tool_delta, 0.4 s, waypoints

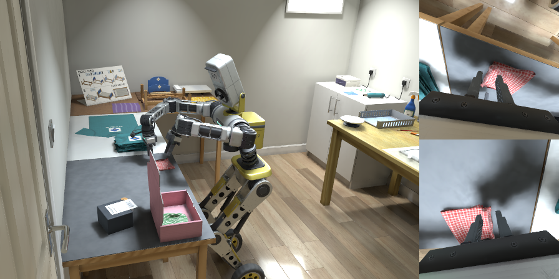R -297 906 1966, 8 100 1, -40 3 92, 30. L -202 902 1998, -37 91 -16, 40 0 -92, 30. Base. Camera 955, 2 38 93, 100 -4 0

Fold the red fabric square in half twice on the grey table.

R499502536502500500500 L505504532 B500500500
